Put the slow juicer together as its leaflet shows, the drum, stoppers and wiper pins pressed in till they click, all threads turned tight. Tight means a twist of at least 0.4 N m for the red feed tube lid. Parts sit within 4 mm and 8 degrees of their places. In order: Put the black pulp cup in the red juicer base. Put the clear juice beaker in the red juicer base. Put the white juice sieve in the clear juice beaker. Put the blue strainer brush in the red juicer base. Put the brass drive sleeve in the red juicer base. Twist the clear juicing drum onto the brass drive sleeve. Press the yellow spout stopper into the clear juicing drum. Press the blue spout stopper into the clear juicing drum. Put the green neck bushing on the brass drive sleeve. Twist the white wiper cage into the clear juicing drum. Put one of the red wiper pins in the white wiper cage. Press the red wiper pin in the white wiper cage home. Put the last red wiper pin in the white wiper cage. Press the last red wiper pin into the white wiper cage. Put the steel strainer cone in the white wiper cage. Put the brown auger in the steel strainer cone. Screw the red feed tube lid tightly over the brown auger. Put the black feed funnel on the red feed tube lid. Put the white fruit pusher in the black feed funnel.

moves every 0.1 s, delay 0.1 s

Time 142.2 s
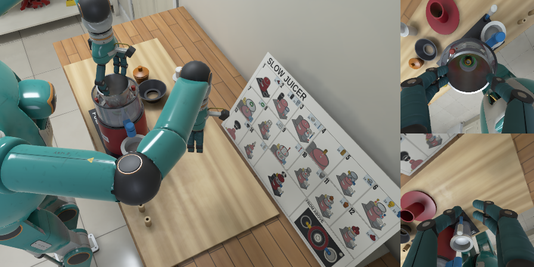C551 R498707411499600498494498400019t500481646i512518646m488518646e472645341 L439683448500600501470501405069t500544646i512458647m488457647e400625510

L500507501
L500508501
L500506501
L500506500
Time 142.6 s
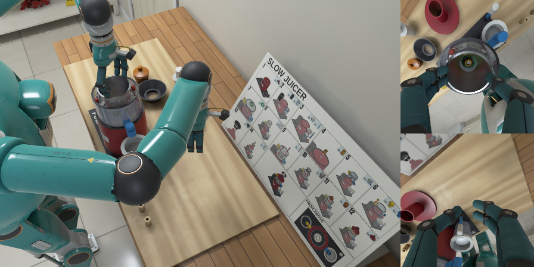C551 R498707411499600498494498400019t500481646i512518646m488518646e472645341 L439686448500600501470501405069t500544646i512458647m488457647e400627510

L500507500
L500509500
L500511500
L500511500
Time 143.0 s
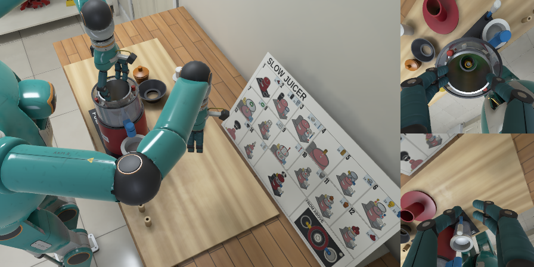C551 R498707411499600498494498400019t500481646i512518646m488518646e472645341 L439691448500600501470501405069t500544646i512458647m488457647e401629510

L500509500
hold
L500501500
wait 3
Lt500488499i500510499m500510499
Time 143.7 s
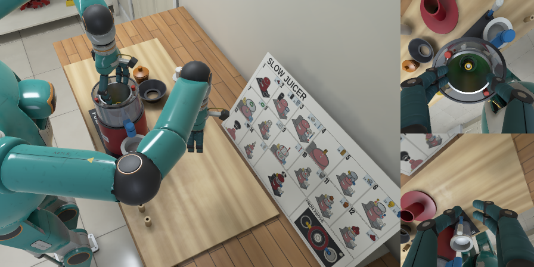C551 R497707411499600498494498400019t500481646i512518646m488518646e472645341 L439692448500600501470500405070t500544646i512457647m488456647e401630511

Lt500494500i500505500m500505500
Lt500501500i500499500m500499500
Lt500503500i500497500m500497500
Li500496500
Lt500504500i500496500m500497500
Lt500504500i500496500m500497500
Lt500504500
Li500499500
Li500501500
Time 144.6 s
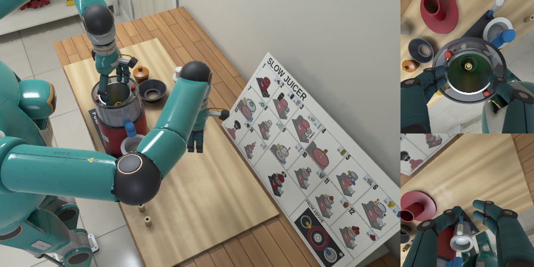C551 R498707411499600498494498400019t500481646i512518646m488518646e472645341 L439692448499600501470500405078t500548645i512453647m488453647e401631511

Lm500501500
Lt500497500i500502500m500502500
Lt500493500i500505500m500505500
Lt500489500i500507500m500507500
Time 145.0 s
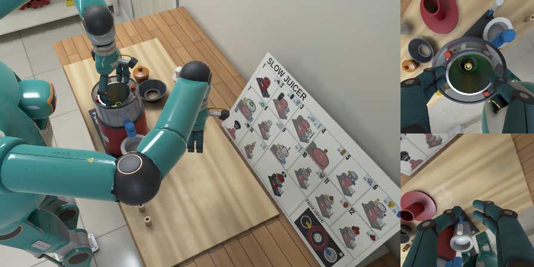C551 R498707411500600498494498400019t500481646i512518646m488518646e472645341 L439692448500600501470500405077t500548645i512454647m488454647e401631511

L500498500t500490500i500506500
L500495500t500492500i500505500m500505500
L500495500t500504500i500498500m500498500
Lt500505500i500497500
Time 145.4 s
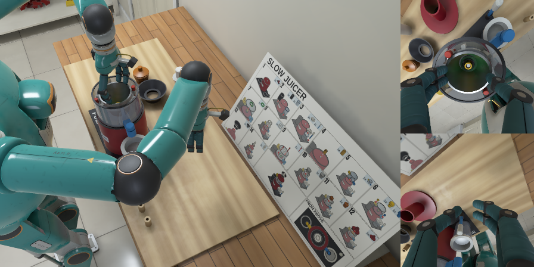C551 R498707411499600498494498400019t500481646i512518646m488518646e472645341 L439691448500600501470501405070t500543646i512457647m488456647e401630511

Lm500497500
Lt500502500m500499500
L500500500
L500493501t500491500i500509500m500509500
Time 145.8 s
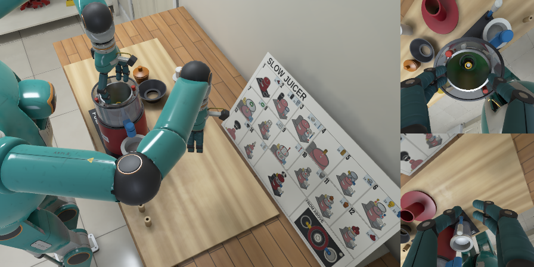C551 R498707411499600498494498400019t500481646i512518646m488518646e472645341 L439691448500600501470501405076t500548646i512454647m488454647e401630511

L500481503t500488500i500512500m500512500
L501476513t500489500i500512500m500512500
L503479530t500489500i500511500m500511500
L504488544t500496499i500503499m500503499
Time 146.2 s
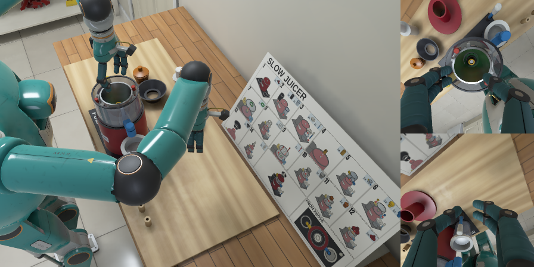C551 R498707410499600498494498400019t500481646i512518646m488518646e472645341 L440681457500600501470501405049t500534646i512467647m488468647e396626514

L504499551t500497500i500503500m500503500
L504506552501500500500t500497500i500502500m500503500
L505509552t500490498i500507499m500508499e476506523
L505510551t500498500i500501500m500501500e477506520
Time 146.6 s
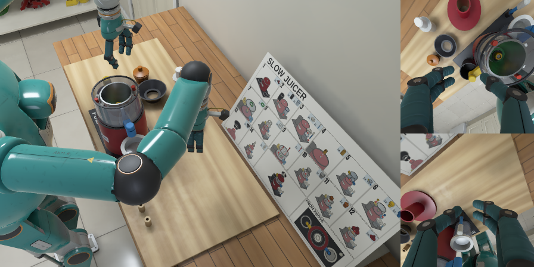C551 R498707411499600498494498400019t500481646i512518646m488518646e472645341 L441683477500600501470501405042t500530645i512470646m488471646e386629525

L504510552501500500500t500492498i500506499m500506499e478508518
L504510552t500503501i500499501m500498501e479508515
L504511551
L505516549501500499500
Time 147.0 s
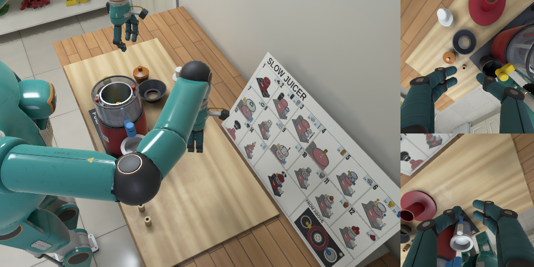C551 R498707411500600498494498400019t500481646i512518646m488518646e472645341 L443688500500600501470501405038t500528645i512472646m488473647e376633532

L504525545m500499500
L503535535501500500500
L502544521
L501549509
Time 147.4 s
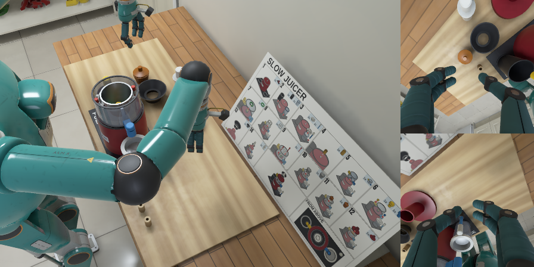C551 R498707411499600498494498400019t500481646i512518646m488518646e472645341 L444703516500600502470502405041t500530646i512471647m488472647e373641536

R500500500 L500550503
L500543500
L500533499e503512500
L500520499
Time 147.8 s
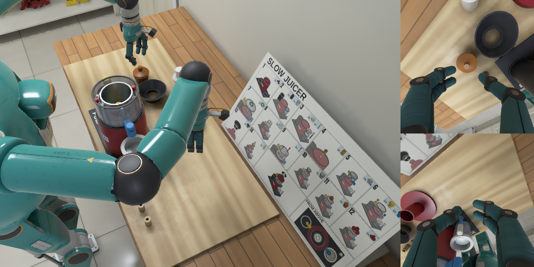C551 R497707411499600498494498400019t500481646i512518646m488518646e472645341 L444723516500600503470503405041t500530646i512471647m488472647e374649536

L500509500
hold
hold
hold
hold
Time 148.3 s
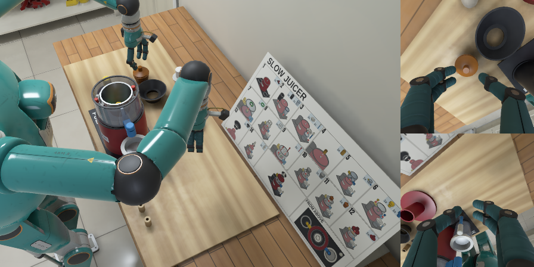C551 R498707411499600498494498400019t500481646i512518646m488518646e472645341 L444724516500600503470503405041t500530646i512471647m488472647e374650536

Rt500496500i500504500m500504500 L500505500t500496500i500505500m500504500
Rt500487500i500512500m500513500 L501510500t500495500m500505500
Rt500479500i500520500m500521500 L501514500t500495500i500505500m500505500
Rt500474500i500526500m500526500 L501515500t500495500i500505500m500505500
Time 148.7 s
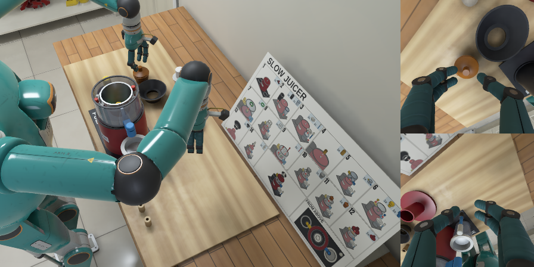C551 R497707411499600498494498400040t500471646i512527647m488528647e472645341 L444728517500600503470503405032t500525645i512476647m488476647e375652536

Rt500480500i500521500m500521500 L500512500t500495500i500505500m500505500
L500507500t500495500i500505500m500505500
L500503500501500499500t500495500i500505500m500505500
Lt500495500i500505500m500505500
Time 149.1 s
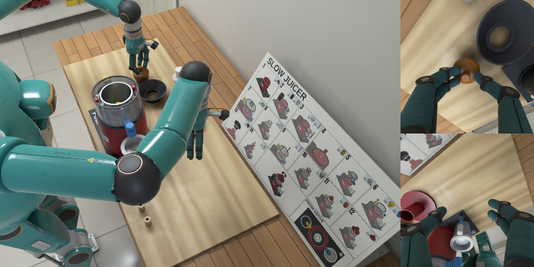C551 R497707411499600498494498400079t500451646i512548647m488548647e472645341 L444731516501600503470504405020t500519645i512482647m488482647e375654536

L500500500500500500500t500495500i500505500m500505500
Lt500495500i500506500m500505500
Lt500495500i500506500m500505500
Lt500495500i500506500m500505500
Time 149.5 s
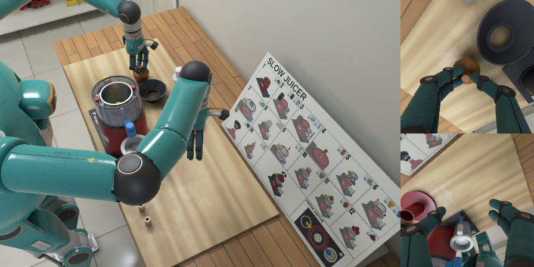C551 R498707411499600498494498400080t500451646i512548647m488548647e472645341 L444731517501600503470503405010t500514646i512487647m488486647e375654536

Lt500497500i500506500m500505500
Lt500501500i500503500m500500499
Lt500492496i500506497m500507497
Lt500483492i500511494m500512494
Lt500477488i500515492m500517492
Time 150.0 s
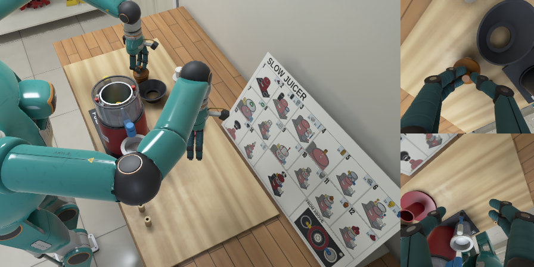C551 R498707411499600498494498400080t500451646i512548647m488548647e472645341 L444731517501600503470503405006t500513645i512491647m488488646e375654536

L500497500t500485493i500510495m500512495
L500488500i500509496
L500476500t500487494
L500463500
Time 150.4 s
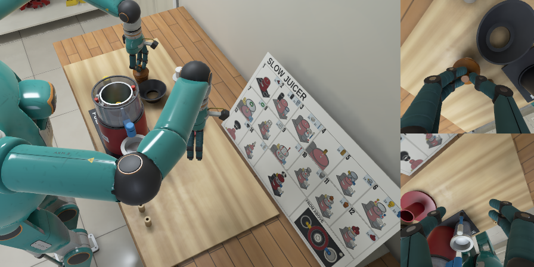C551 R498707411499600498494498400080t500451646i512548647m488548647e472645341 L444728517501600503470503405003t500511645i512491646m488488646e375651536

L500455500t500485493i500511495m500514495
L500451500t500483491i500513494m500515494
L500450500t500481490i500514493m500517493
L500450500
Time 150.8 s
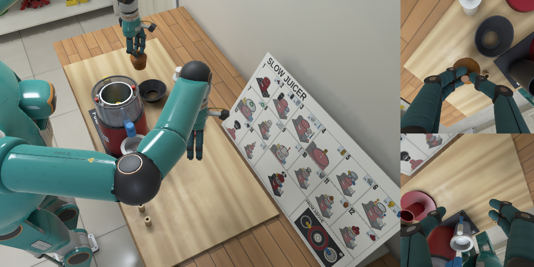C551 R498707411499600498494498400080t500451646i512548647m488548647e472645341 L444705517501600503470503405003t500510645i512492646m488489646e373642536

L500451497
L499454487e503476493
L499458477
L497467466
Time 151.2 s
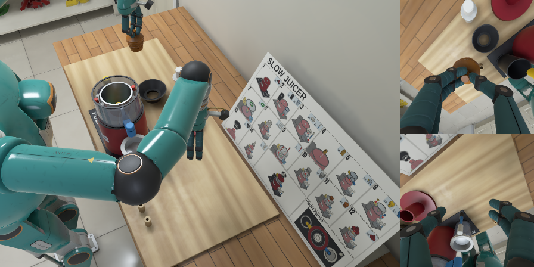C551 R498707411500600498494498400080t500451646i512548647m488548647e472645341 L444685511501600503470503405003t500510645i512492646m488489646e373632534

L496477458
L496482454
L497485453
L496487452
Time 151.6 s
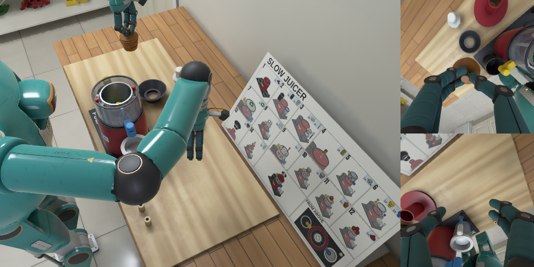C551 R498707411499600498494498400080t500451646i512548647m488548647e472645341 L442677494501600503470503405003t500510645i512492646m488489646e380627528

L496487451
L496486452e519486480
L496487452e519484477
L496488452
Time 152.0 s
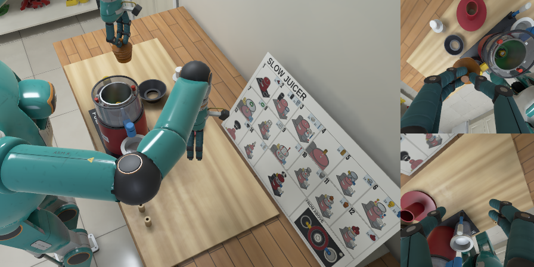C551 R497707411499600498494498400080t500451646i512548647m488548647e472645341 L441671473501600503470503405003t500510645i512492646m488489646e388621520

L496490452
L496500453
L496512458
L497528474
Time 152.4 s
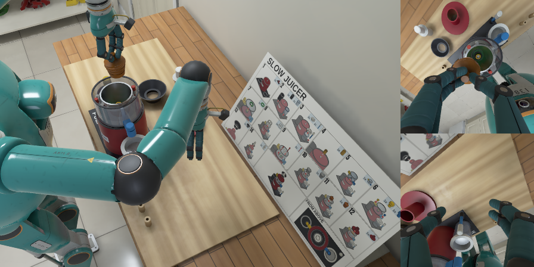C551 R497707411499600498494498400080t500451646i512548647m488548647e472645341 L439669451501600503470503405003t500510645i512492646m488489646e398619508

L499538489
L499535498
L499525500i500513494m500517492
L500513500
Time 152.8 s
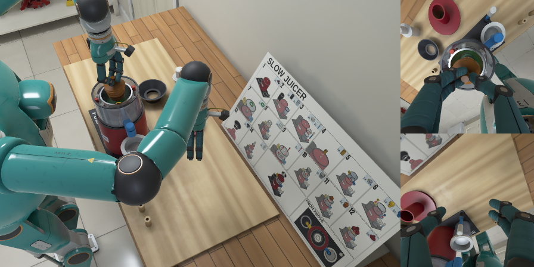C551 R498707411499600498494498400080t500451646i512548647m488548647e472645341 L439684447500600503470503405003t500510645i512492646m488489646e401626508

hold
hold
hold
hold
L499504499502500500500
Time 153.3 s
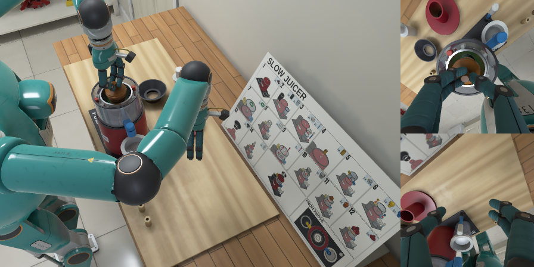C551 R498707411499600498494498400080t500451646i512548647m488548647e472645341 L439686447500600503470503405003t500510645i512492646m488489646e401626509

L499508498504500501500
L500508498
L500506500
L499506500e500499499
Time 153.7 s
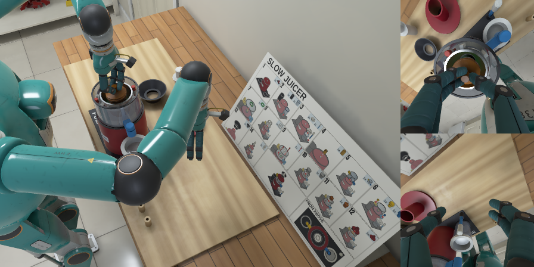C551 R498707410499600498494498400080t500451646i512548647m488548647e472645341 L439689446499600507470506405003t500510645i512492646m488489646e403627507

L500507500
L500509500
L500511500
L500507500
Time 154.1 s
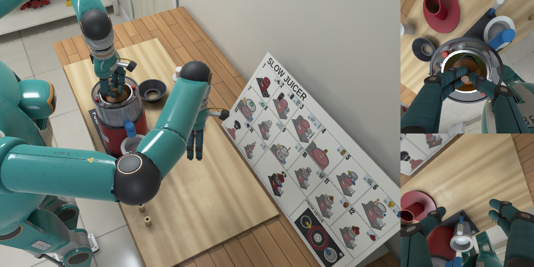C551 R498707411499600498494498400080t500451646i512548647m488548647e472645341 L439693446499600507470506405003t500510645i512492646m488489646e403628507

hold
hold
hold
hold
R498493507 Lt500490496i500506498m500509497
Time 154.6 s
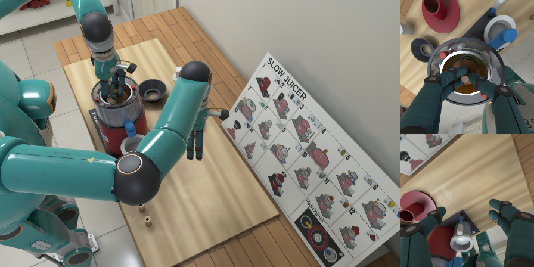C551 R497707411499600498494498400080t500451646i512548647m488548647e472645341 L439694446499600507470506405003t500510645i512492646m488489646e403629507

R496488517 Lt500501500i500501500m500501500
R494494530 Lt500502500i500499500m500499500
R492504539 Lt500503500i500497500m500497500
R491510544 Lt500503500i500496500m500496500
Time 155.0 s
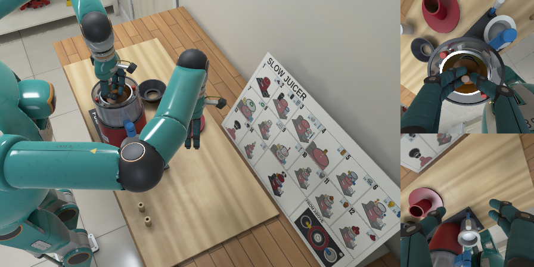C551 R495705422499600498494498400080t500451646i512548647m488548647e473645352 L439694446499600507470506405007t500513645i512491646m488487647e403629507

R491512545 L500498500t500508500i500490500m500492500
R490514545 L500489500t500508500i500488500m500491499
R490515545501500500500 L500479502m500494500
R490515545 L501471510i500495500m500498500
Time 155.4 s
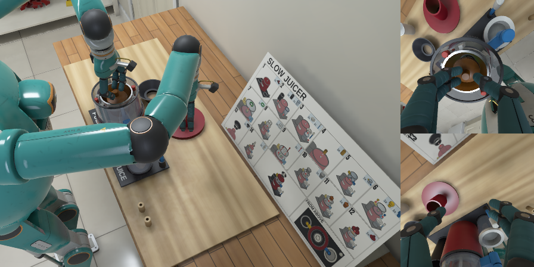C551 R490711442499600498494498400080t500451646i512548647m488548647e473649371 L439689447500600507470506405024t500521645i512480646m488479646e402626507

R490516544 L502468520
R491517541 L503479533
R492519537 L504492543499500500500
R495519527 L505502547
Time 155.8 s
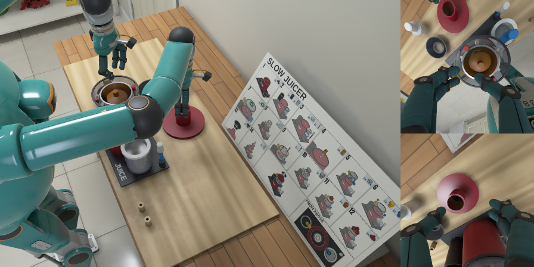C551 R486719460499600498494498400080t500451646i512548647m488548647e468654389 L440680460500600506470505405026t500522645i512478646m488479646e395624515

R497517515 L505506548499500500500
R499510506 L505508547499500500500
L504508547499500500500
R500500500 L504507547499500500500e478506518
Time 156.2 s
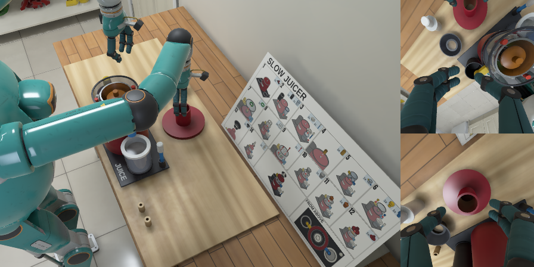C551 R485723465499600499494499400080t500451646i512548647m488548647e466657394 L441683481500600504470503405026t500522645i512478646m488479646e384629526

L505508547499500500500e480505515
L505509547499500500500
L504510547499500500500
L504515544499500500500
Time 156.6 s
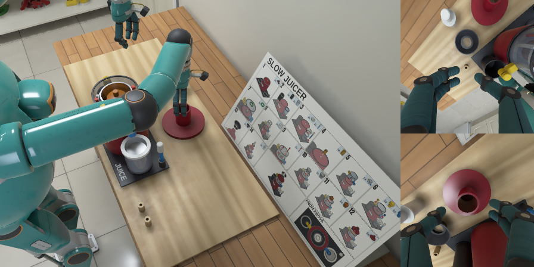C551 R485724465499600499494499400080t500451646i512548647m488548647e466657393 L443687502500600501470501405026t500522645i512478646m488479646e376632532

L504522540
L503530530500500500500
L501535519
L500532509500500500500
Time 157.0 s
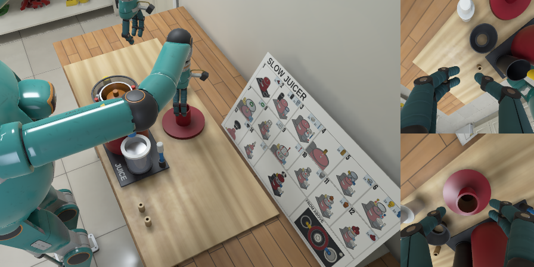C551 R485724465500600499494499400080t500451646i512548647m488548647e466657393 L444700516500600500470500405026t500522645i512478646m488479646e373639535

L500523502
L500512499
hold
L500500500
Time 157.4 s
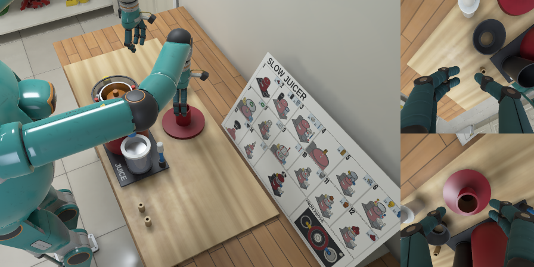C551 R485723465500600499494499400080t500451646i512548647m488548647e466657393 L444706516500600500470500405026t500522645i512478646m488479646e373642536

hold
R500502500t500504500i500496500m500496500 Lt500505500i500495500m500495500
R500507500t500505500i500495500m500495500 Lt500514500i500487500m500486500
R501514500i500495500 Lt500522500i500479500m500478500
R501519500500500499500i500495500m500495500 Lt500526500i500474500m500474500
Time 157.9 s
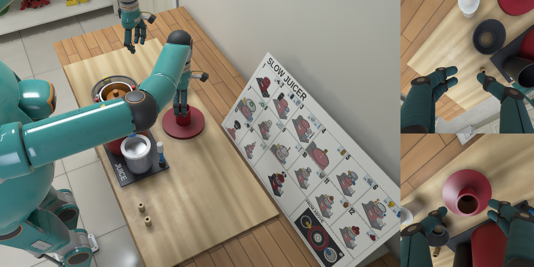C551 R485727465500600499494499400072t500455646i512544646m488544647e465659394 L444706516500600500470500405048t500533645i512468646m488468647e373642536

R500521499i500495500m500495500 Lt500527500i500472500m500472500
R500515500t500501499i500495500m500495500 Lt500528500i500476500m500472500
R500509500t500504499i500495500m500495500 L500500500t500521501i500480501m500476500
Rt500504500i500495500m500495500 Li500485500m500485499
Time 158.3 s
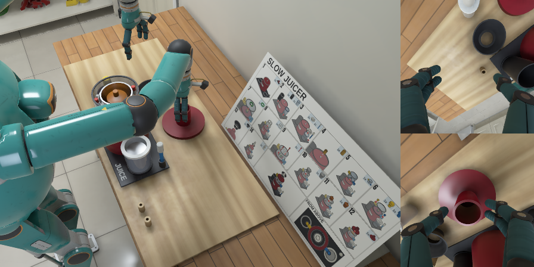C551 R485734464500600499494499400064t500458645i512538647m488539647e465662394 L444706516500600500470500405118t500569646i512435647m488431647e373642536

Rt500505500i500495500m500495500 Lt500508499
Rt500505500i500495500m500495500
Rt500505500i500495500m500495500 Lt500503499
Rt500505500i500495500m500495500 Lt500501500
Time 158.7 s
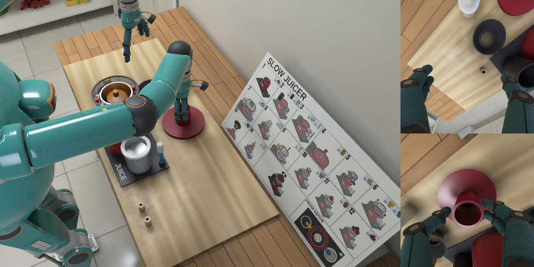C551 R485734465500600499494499400053t500463645i512533647m488533647e465662394 L444706516500600500470500405126t500574645i512428647m488428646e373642536

Rt500505500i500495500m500495500 Lt500499500
Rt500505500i500495500m500495500 Lt500499500
Rt500505500i500495500m500495500
Rt500506499i500496499m500495499
Rt500518495i500486496m500486496
Rt500530490i500477493m500477493
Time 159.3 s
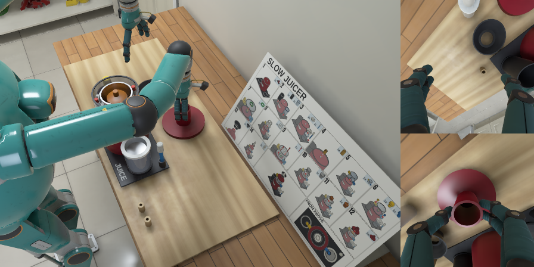C551 R485734464500600499494499400044t500468645i512529646m488529647e465662394 L444706516500600500470500405126t500573645i512428647m488428646e373642536

R500498500t500532488i500476492m500475492
R500489500t500533487i500475492m500474492
R500476500i500474492
R500464500
R500456500
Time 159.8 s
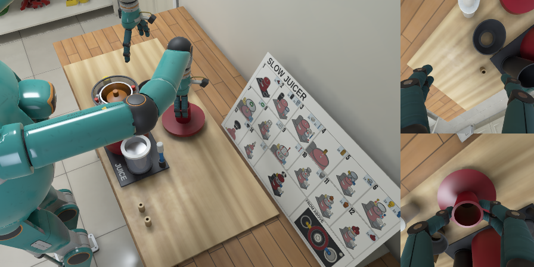C551 R485727465500600499494499400043t500469645i512529646m488529646e466657393 L444706516500600500470500405126t500573645i512428647m488428646e373642536

R499452500
R499450500
R500450499
R500451499
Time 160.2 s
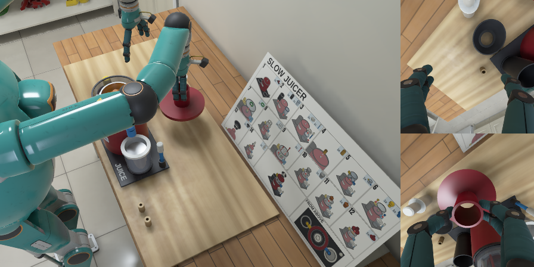C551 R485705465501600499494499400043t500469645i512529646m488529646e466645393 L444706516500600500470500405126t500573645i512428647m488428646e373642536

R500452500
R498452499
R489455496500499500500
R479459493
